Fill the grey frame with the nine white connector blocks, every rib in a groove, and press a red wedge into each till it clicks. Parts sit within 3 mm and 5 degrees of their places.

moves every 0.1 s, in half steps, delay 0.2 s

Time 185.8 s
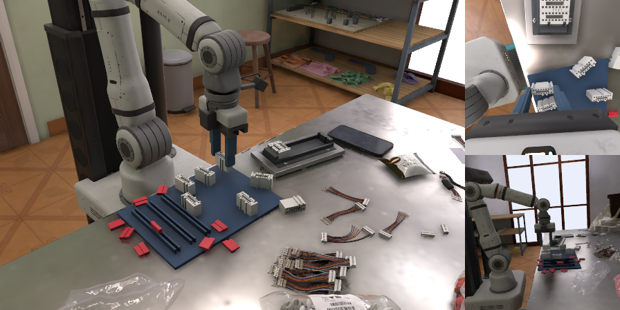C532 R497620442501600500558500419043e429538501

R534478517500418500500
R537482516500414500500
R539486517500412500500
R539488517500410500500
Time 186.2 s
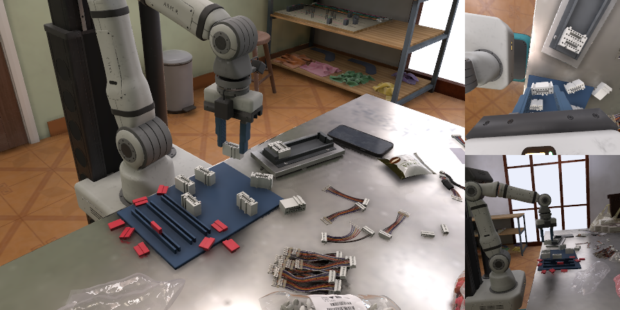C532 R503614444500600500589500454043e430538499

R537490516500410500500
R537490516500410500500
R537492516501410498500
R539494517501410498500
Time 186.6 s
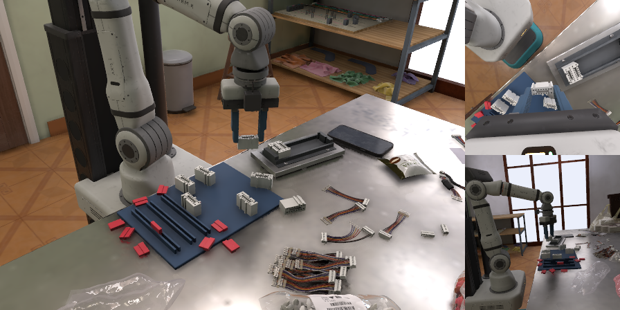C532 R511612447500600500598500519043e432537495

R539496517500412500500
R539496517500412500500
R537498516500410500500
R537500516501410498500
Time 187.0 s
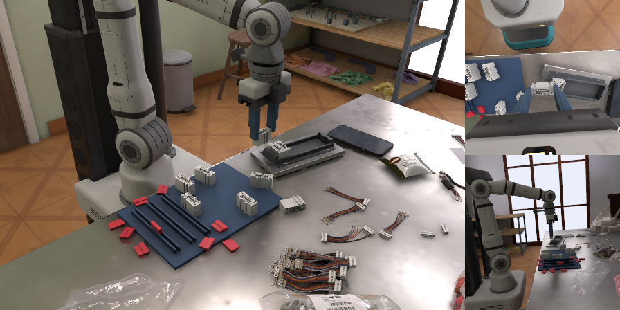C532 R519610451500600500566500575043e436536491

R539502517501410498500
R539504517500412500500
R532508516500420500500
R527512513500430500500
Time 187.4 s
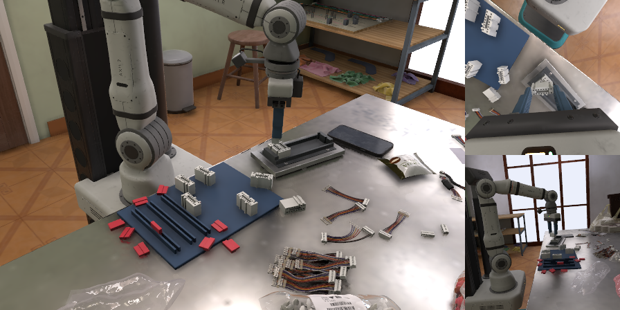C532 R527610454501600501505499600043e442536488

R520514509500452500500
R513514505500472500500
R505508503501488498500
hold
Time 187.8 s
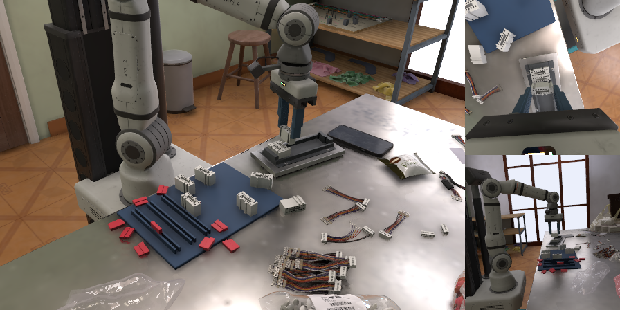C532 R533613457500600501456499590043e447536486

R498500499500500500500
hold
hold
hold
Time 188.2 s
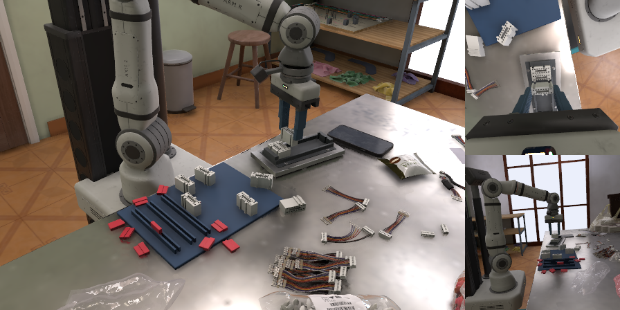C532 R534614457501600501451499587043e448536486

R498502499
R497506496500498500500
R497512496
R498520499
R500522500
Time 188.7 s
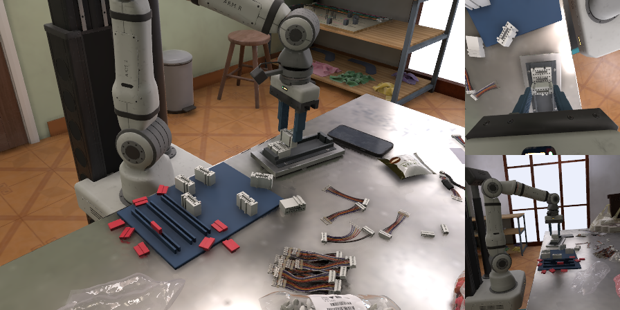C532 R534615457500600501451499587043e448536486

R500528500
R498522499
R498518499
hold
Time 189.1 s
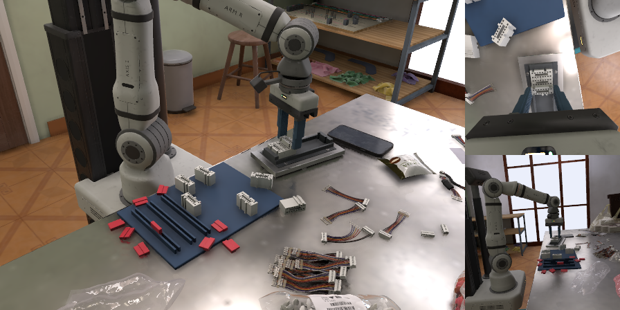C532 R534620457500600501451499587043e449536486

R498504499
hold
hold
R500500500
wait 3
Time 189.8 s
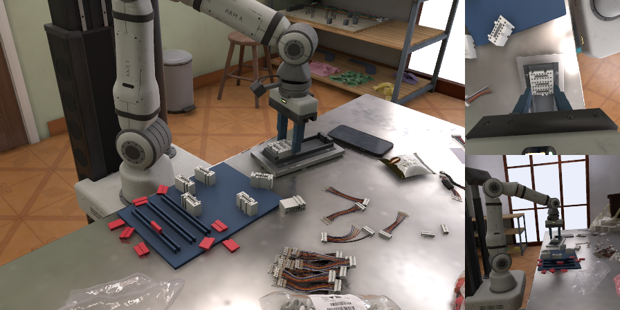C532 R534621457500600501451499587043e449536485

R500500500500500500511
hold
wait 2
R500498500
R500490500
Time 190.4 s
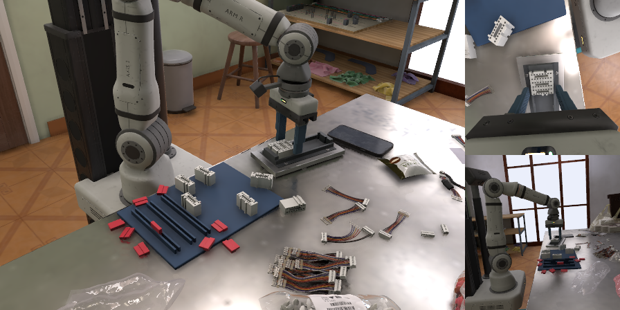C532 R534622457500600501451499587054e449536485

R498482499
R499476493503496499500
R499476486504488500500
R499480469509476505500
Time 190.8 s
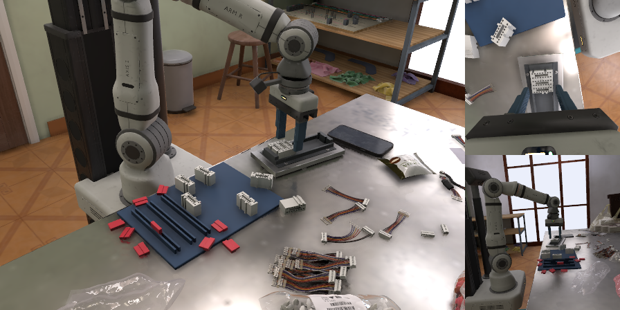C532 R533619457500600501450499587054e449536486

R497488452515464511500
R498494437524450511500
R497498427532442509500
R495504422538438505500
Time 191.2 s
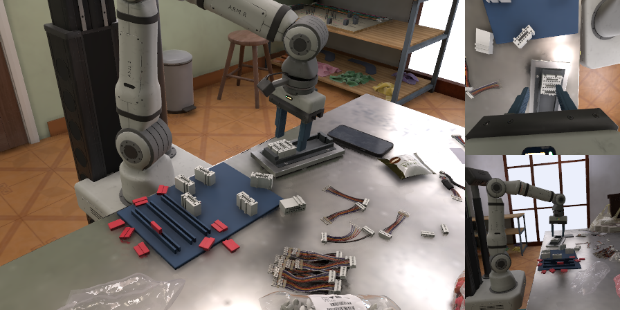C532 R533615449495599509433490574054e453536484

R494508421544434499500
R495512422549434491500
R495514422553436484500
R495518426552440476500
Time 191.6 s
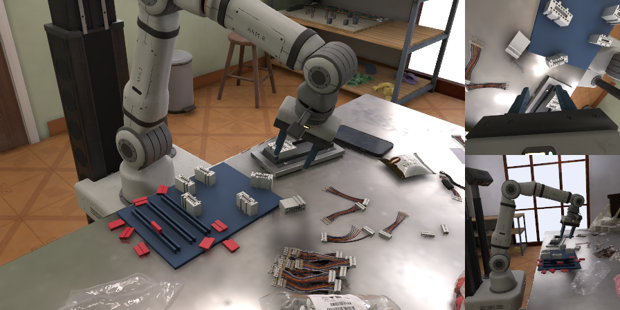C532 R532616432484593534408473530054e468539470

R495522431551444471500
R495522442542456473500
R498524458533468477500
R498522476521482487500
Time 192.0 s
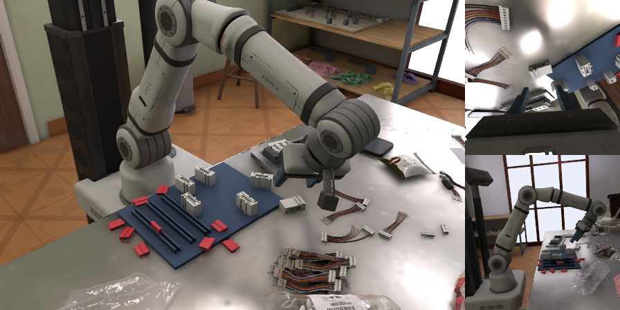C532 R531620417480578559402490481054e480549451

R499520490510492494500
R499512497
hold
R500502500
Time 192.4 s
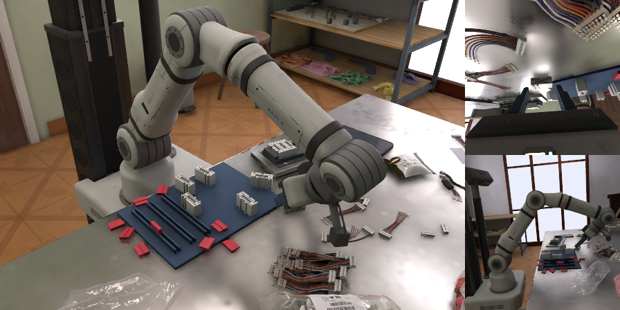C532 R530624412479572567405502469054e485556441

hold
hold
R501506503501500503500
R501512503503498504500
R500516500
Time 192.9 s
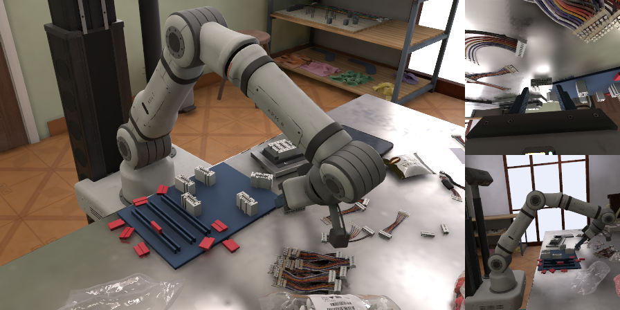C532 R530625412479572566405501469054e485556441

R500514500502500501460
R499508502500500500460
R500504500500500500460
R500500500500500500460
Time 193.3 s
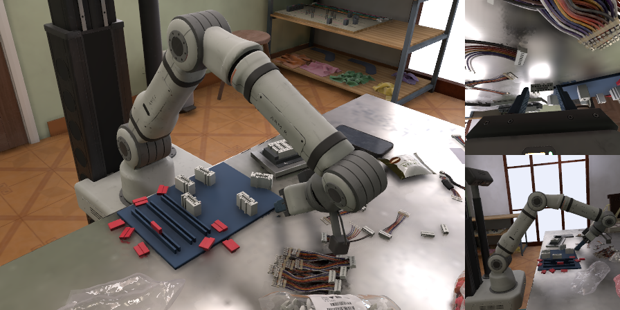C532 R530628412477570567405500468054e486557440

R500500500500500500460
R500500500500500500490
R500498500500500500490
R500488500500500500490
R500478500497502501500
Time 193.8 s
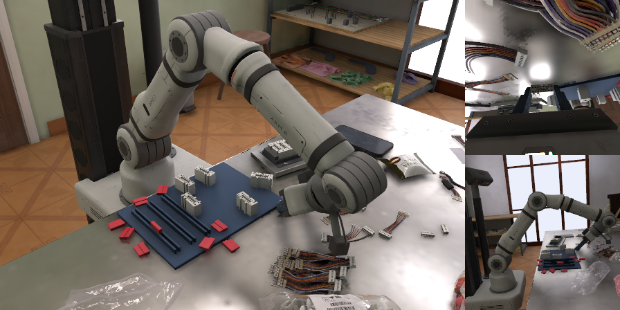C532 R530628412477570567405500468043e486557440

R497476501491504504500
R495476502481506510500
R490478501463512521500
R486480501447518530500
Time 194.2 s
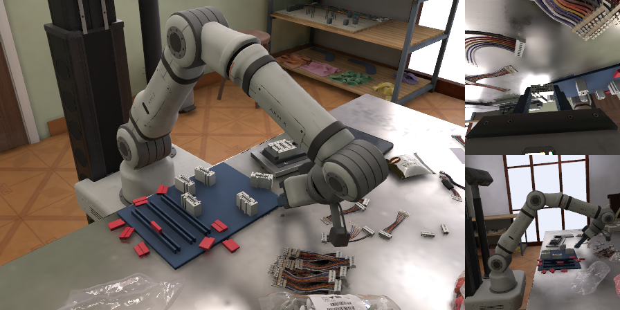C532 R530624412477573564405497470043e485556441

R483484502436522533500
R480488503431526533500
R480492503427526528500
R478496502426526523500
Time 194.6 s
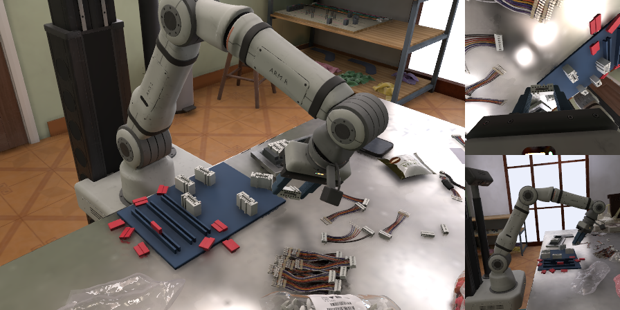C532 R527621413466587536406467491043e482549452

R478498502423524514500
R478498502420522508500
R477500503422518500500
R477504503427514491500
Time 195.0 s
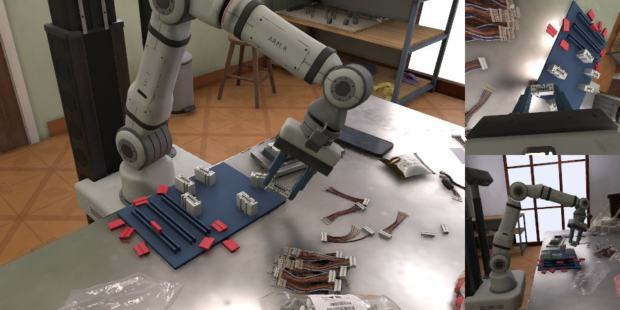C532 R522620413456589494414459531043e476543466

R478510502435510485500
R480512503444506482500
R486516501459502487500
R490518501477500492500
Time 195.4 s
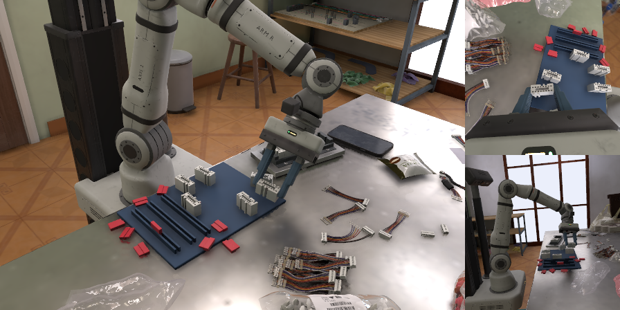C532 R518621414458578453417487554043e466538477

R496520500490500497500
R499514502
R500508500
hold
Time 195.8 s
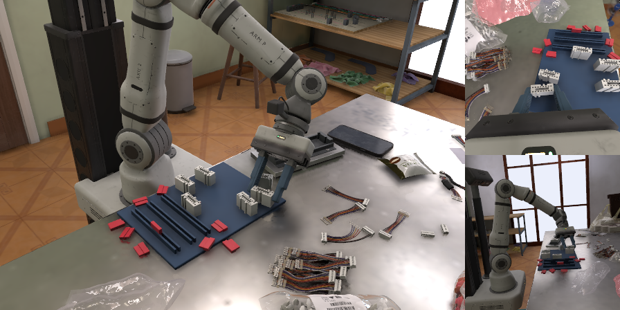C532 R516625414462571441416501555043e463537480

hold
hold
R500500500500502500512
hold
R500500500500500500500
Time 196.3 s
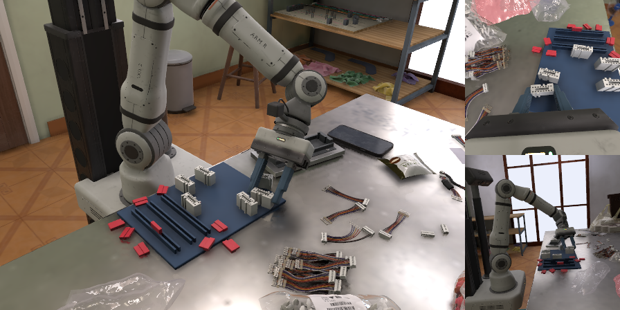C532 R516626414462572442417500555043e464538479

hold
R500494500
R500486500
R499478502502500497500
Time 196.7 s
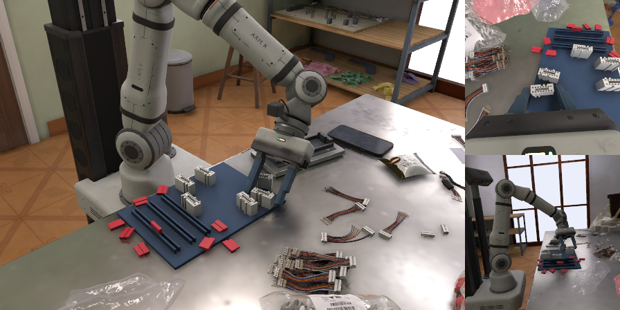C532 R516626414462572442417500555055e464538479

R500472500509502491500
R500474500524504486500
R500478500542506478500
R499484502556504469500
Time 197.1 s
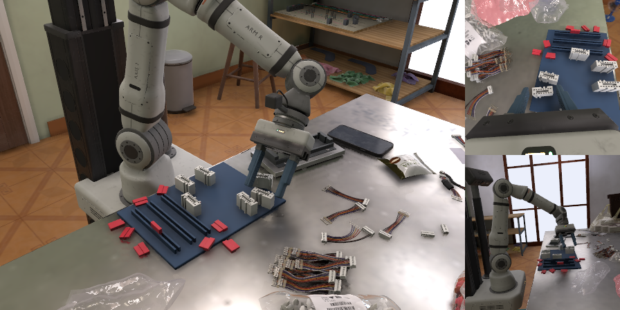C532 R516621414464576446417501556055e461537480

R501490503563500462500
R503498502556498460500
R502506501545496465500
R502512501530496475500
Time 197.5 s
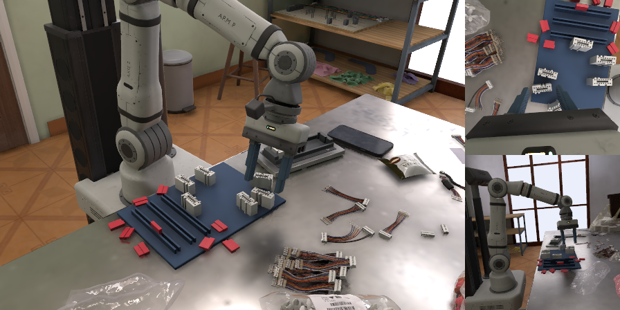C532 R516618414485597482418498557055e455536480

R500516500516498488500
R501514503
R499506502501500498500
R500500500
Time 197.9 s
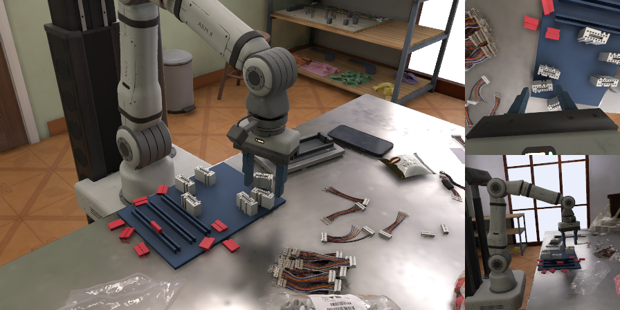C532 R516621414500600501417500555055e454536479

hold
hold
hold
R502504501
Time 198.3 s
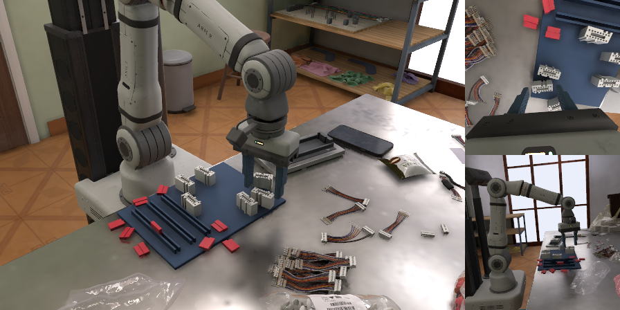C532 R516621414501600501417501555055e454536478

R502510501
R502514501
R500512500
hold
R500502500
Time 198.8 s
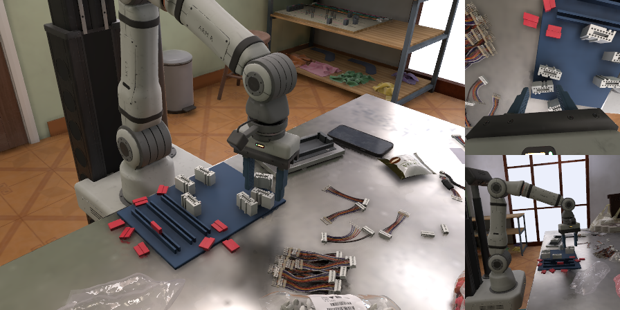C532 R517623415501600500417501555055e454536478

hold
R500500500
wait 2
R500500500500500500460
R500500500500500500460
R500500500500500500460
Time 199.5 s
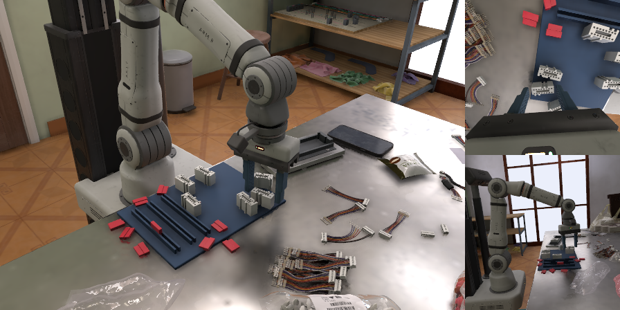C532 R517624415501600500417501555055e454536478

R500500500500500500460
R500500500500500500490
R500500500500500500490
R500494500500500500490
R500482500
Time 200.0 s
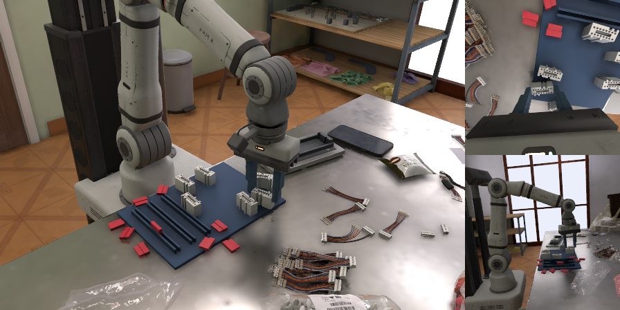C532 R517624415501600501417501555043e454536478

R502470508500502500500
R509462521500506500500
R520458543500514500500
R531462568502520501500
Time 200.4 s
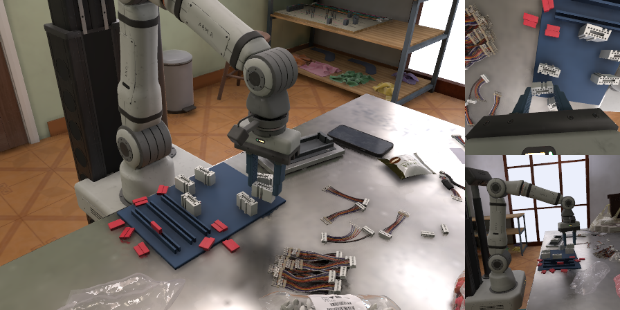C532 R517620416501600500417501556043e454536479

R540468589502526501500
R546476601502532501500
R549482610502534501500
R549490610503532499500
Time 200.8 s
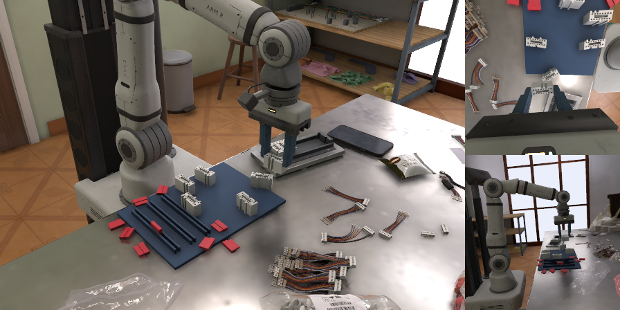C532 R524612431500600500428500569043e450536483

R544500598503528499500
R535508581503524499500
R527514559503518499500
R515518534502512501500
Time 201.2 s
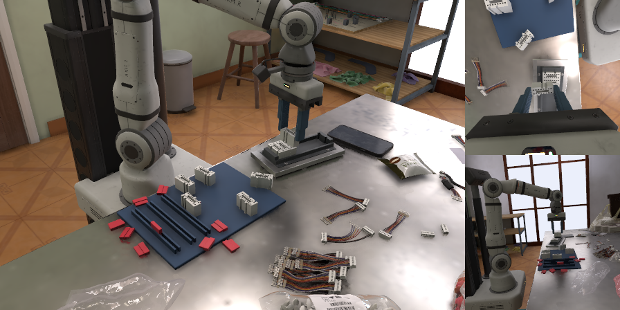C532 R534611452500600500445500583043e449536485

R507516516
hold
hold
R500500500
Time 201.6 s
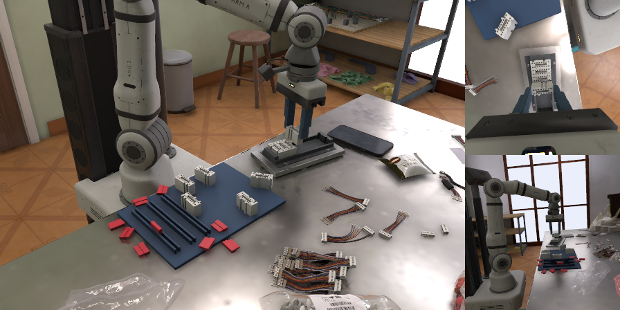C532 R537614459499600501451499587043e450536485

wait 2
R501502498500500496500
R501506498501502494500
R498514499
R500520500
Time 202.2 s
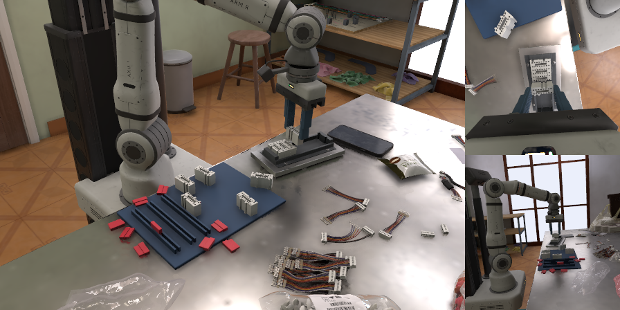C532 R537614459502600501451500587043e450536485

R500524500
R500522500
R500520500
R500518500
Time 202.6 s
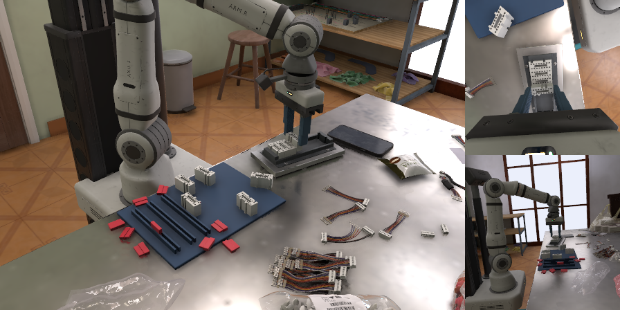C532 R537619459502600502452500588043e450536485

R500510500
hold
hold
R500500500500500500510
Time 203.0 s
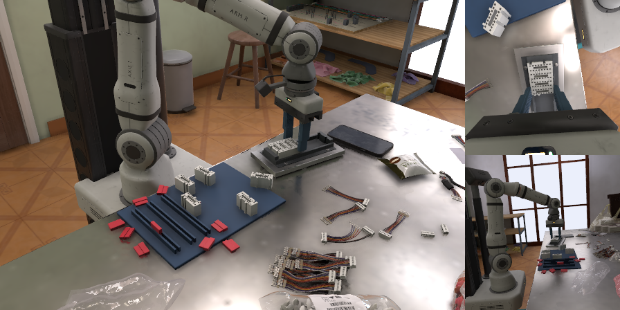C532 R537622459502600502452500588043e451536485

R500500500500500500507
hold
hold
R500494500500500500505
R500482500
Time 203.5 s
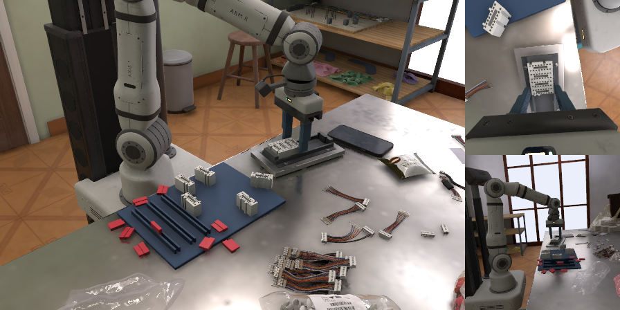C532 R537622459502600502452500588050e451536485

R491474495500498500500
R477472487500496500500
R455478475500494500500
R429482458499490502500
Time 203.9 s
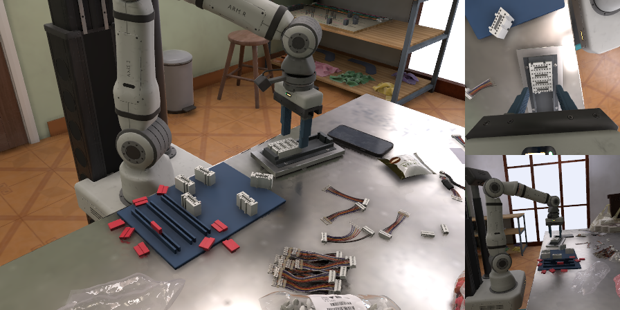C532 R536618458502600502451500587055e450536485

R409488445499488502500
R394494439499486502500
R389500436497484501500
R387504435497484501500
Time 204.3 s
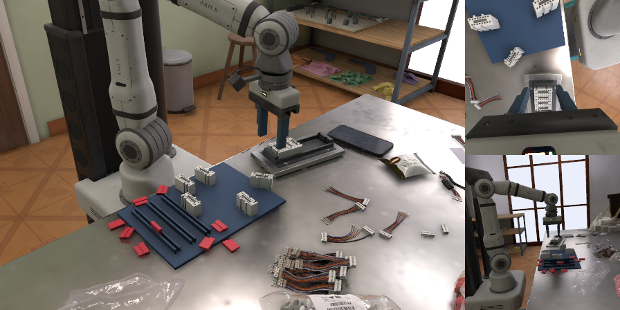C532 R520614449502600502444500583055e440536489

R388508433498484503500
R390512434498486503500
R400516442498486503500
R413518451499488502500
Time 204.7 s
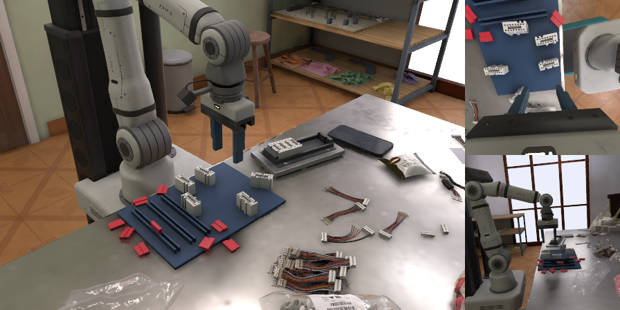C532 R496615435502600501435500576055e432537499

R435522461499492502500
R459526475496494503500
R480526487
R494526494
